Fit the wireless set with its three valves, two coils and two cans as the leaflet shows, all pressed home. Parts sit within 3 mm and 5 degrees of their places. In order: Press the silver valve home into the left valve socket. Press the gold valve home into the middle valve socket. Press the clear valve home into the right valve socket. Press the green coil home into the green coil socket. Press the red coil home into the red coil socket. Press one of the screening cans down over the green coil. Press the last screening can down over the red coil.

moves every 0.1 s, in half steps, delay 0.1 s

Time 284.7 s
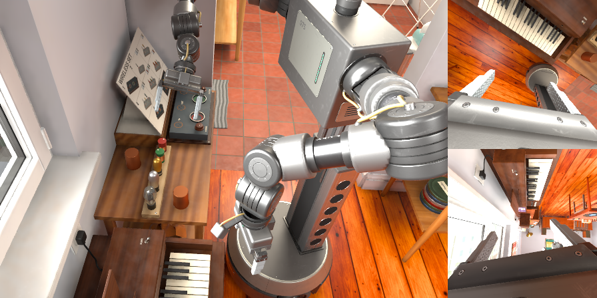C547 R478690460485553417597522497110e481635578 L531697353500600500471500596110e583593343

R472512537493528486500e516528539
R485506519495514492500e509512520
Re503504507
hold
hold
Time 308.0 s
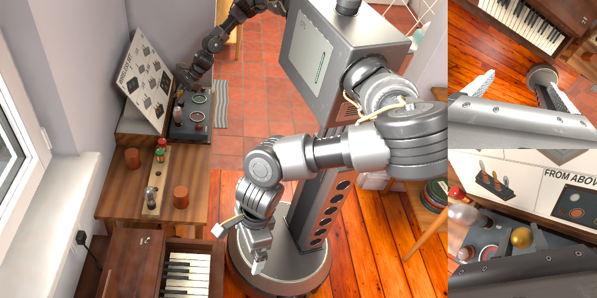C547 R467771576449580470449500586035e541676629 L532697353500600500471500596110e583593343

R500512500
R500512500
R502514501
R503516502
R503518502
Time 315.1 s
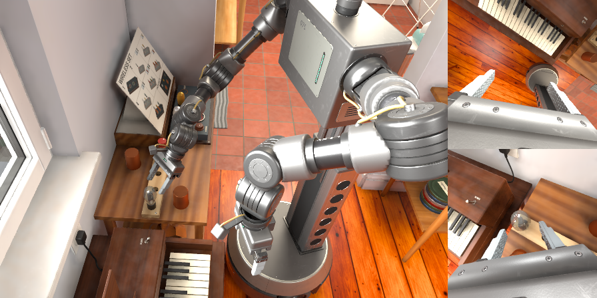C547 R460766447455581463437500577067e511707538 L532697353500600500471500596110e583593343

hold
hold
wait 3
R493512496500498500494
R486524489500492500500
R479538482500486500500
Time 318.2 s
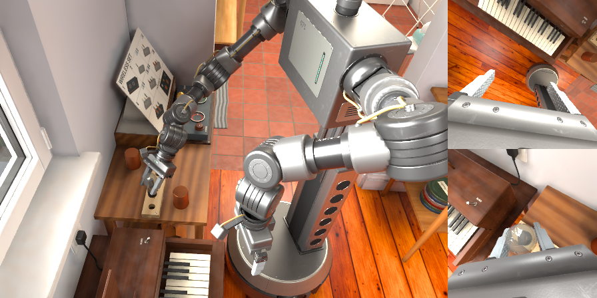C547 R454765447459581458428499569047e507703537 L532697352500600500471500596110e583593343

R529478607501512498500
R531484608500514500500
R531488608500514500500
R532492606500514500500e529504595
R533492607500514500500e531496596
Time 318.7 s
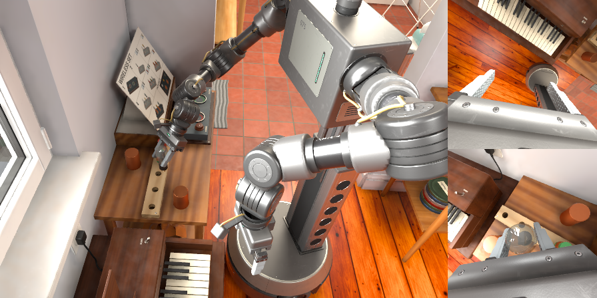C547 R461759474455581462436500577047e513708564 L532697353500600500471500596110e583593343

R535494608501514498500
R535494608501516498500
R535496605500516500500
R533496607500514500500
R533496607500514500500
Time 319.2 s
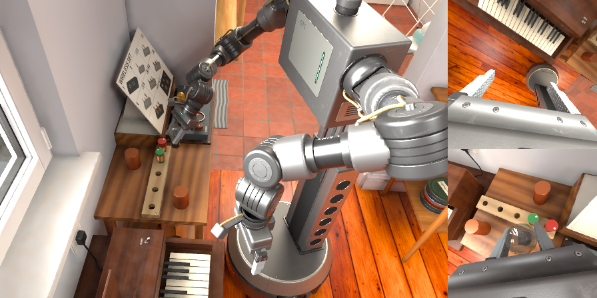C547 R470757502450581469447500585047e523706589 L532697353500600500471500596110e583593343

R532496606500514500500e541458591
R531496608500516500500e541450591
R528498608500516500500e545444586
R526500607500514500500
R523500608500514500500
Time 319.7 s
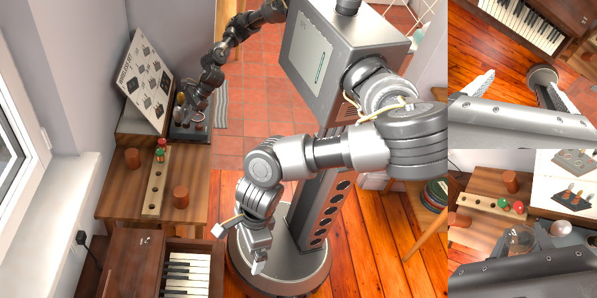C547 R478756530447581476459500591047e535694613 L532697353500600500471500596110e583593343

R518500609500514500500
R512502610502514501500
R507504611502514501500
R500508612500516500500
R492510612500516500500
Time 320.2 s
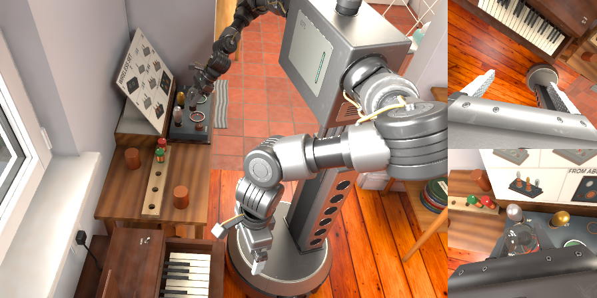C547 R482756559444581483471500596047e544676630 L532697353500600500471500596110e583593343

R484512611500516500500
R479514607500514500500
R472518603500512500500
R463520602502512501500
R459520593502510501500
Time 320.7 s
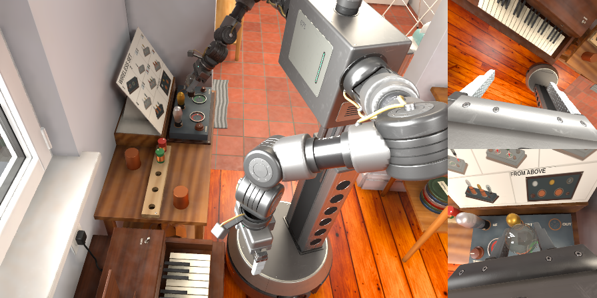C547 R477760588442581490483501599047e545661636 L532697353500600500471500596110e583593343

R461518579
R467514559
R478510538501502498500
R489506521
hold
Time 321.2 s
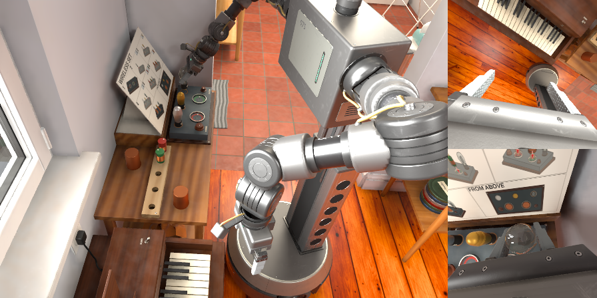C547 R468764607442581493488500599047e544661636 L532697353500600500471500596110e583593343

hold
hold
hold
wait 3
R500502500
R500506500499500502500
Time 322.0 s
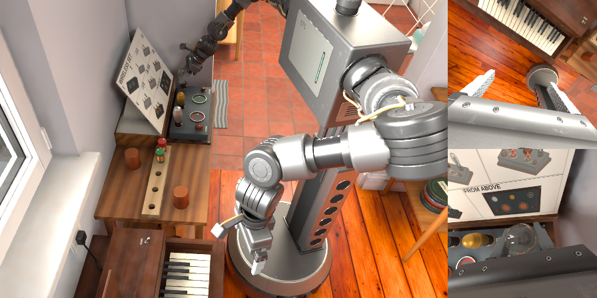C547 R467764608442581493488500599047e544661636 L532697353500600500471500596110e583593343

R502508501501498503500
R502510501
R502510501
R501508498
R501508498
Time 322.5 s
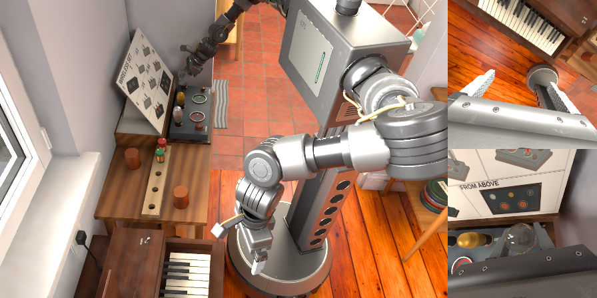C547 R467767608441581493488499599047e545663635 L532697353500600500471500596110e583593343

R500510500
R500510500
R500510500
R502510501
R502512501
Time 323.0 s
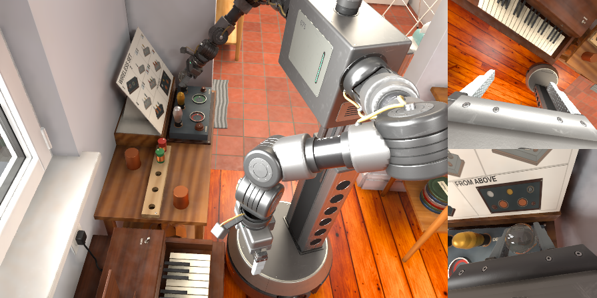C547 R467769608441581493488499599047e545666635 L532697353500600500471500596110e583593343

R503514499
R503516499
R504516500
R504518500
R506522502
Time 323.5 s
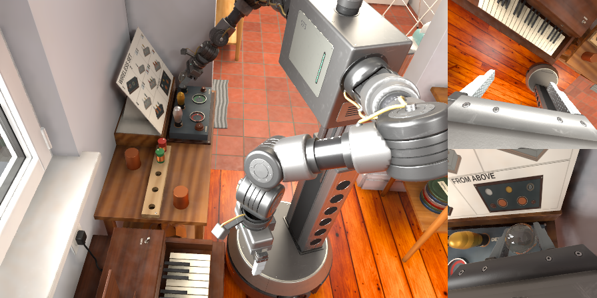C547 R468771608440580493488499599047e546668634 L532697353500600500471500596110e583593343

R507526500
R507528500e502516494
R504528500e497514493
R506532502
R507536500
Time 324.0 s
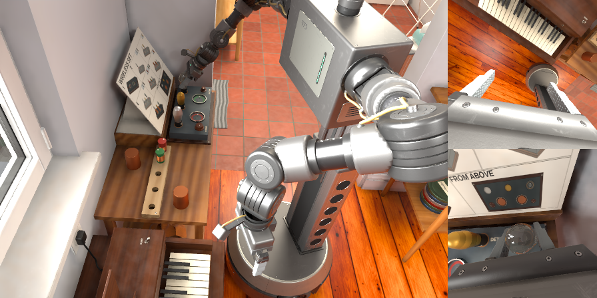C547 R468772608440580494488499599047e546669634 L532698352500600500471500596110e583593343

R507542500
R497506505498500499500
L493498507
hold
hold
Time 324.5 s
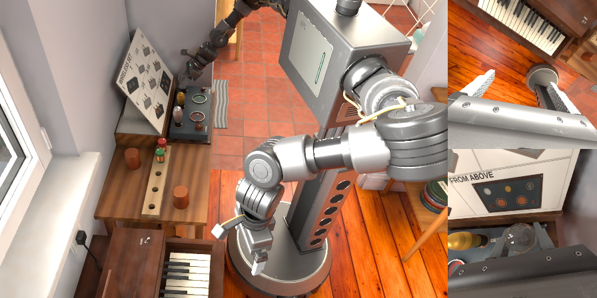C547 R467772608440580493488500599047e545669634 L531697353500600500471500596110e583593343

hold
hold
R498502503
R498498503
R500496504
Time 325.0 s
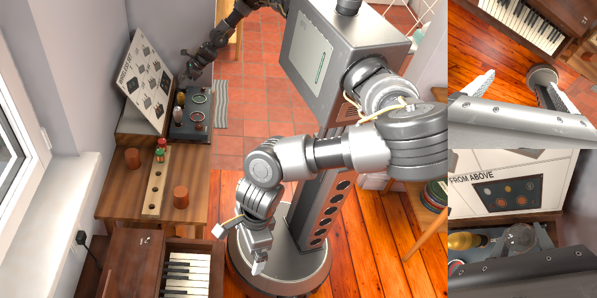C547 R467772608440580493488500599047e545669634 L532697353500600500471500596110e583593343

hold
hold
R501498498500500500500
hold
hold
hold
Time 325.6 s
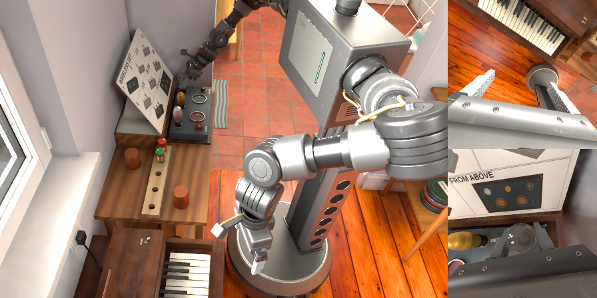C547 R467772608440580493488500599047e545669634 L531697353500600500471500596110e583593343

R500498500500500500516
hold
hold
R502500501
R503496502
R509482504503500499500
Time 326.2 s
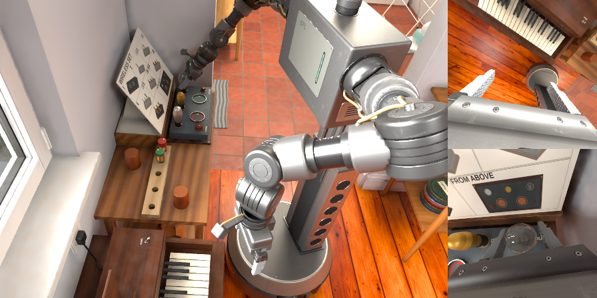C547 R467772608440580493488500599063e545669634 L532697353500600500471500596110e583593343

R518462505
R531440503
R541424495500496500500
R542416479500488500500
R535422456500480500500
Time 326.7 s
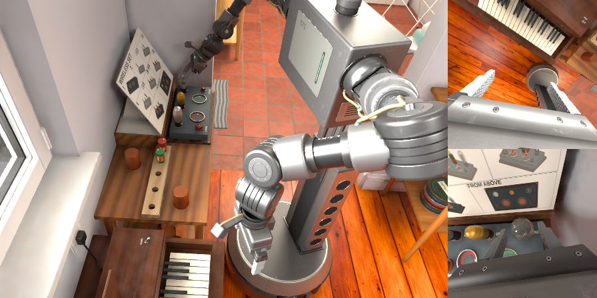C547 R473760609440580493487499599063e544653638 L532697353500600500471500596110e583593343

R517438425500472500500
R503456402498468499500
R491472392498466499500
R485484386500466500500
R481494388500466500500
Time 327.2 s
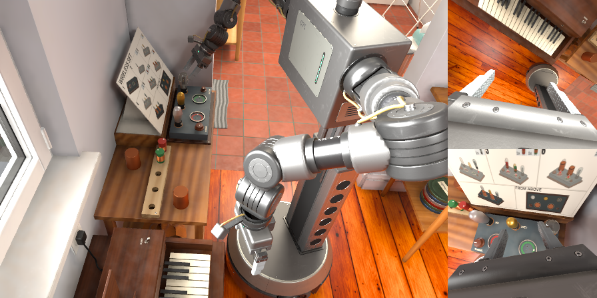C547 R477745588444580479463499593063e540641638 L532697353500600500471500596110e583593343

R478500386501466498500
R476506389501466498500
R476512389500466500500
R477520392498468499500
R477524392499468497500
